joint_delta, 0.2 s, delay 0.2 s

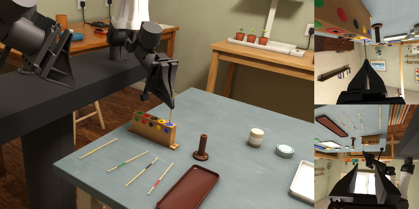R joints 3 -30 144 31 40 -46, 282 -176 234, 32 79 -52, -92 40 3, 45. L joints 36 19 153 -62 98 3, 407 79 127, 84 -42 -35, 45 90 0, 2. Camera 711 -583 453, -42 81 -41, 86 50 9

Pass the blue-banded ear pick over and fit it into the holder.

L500584500415500499498
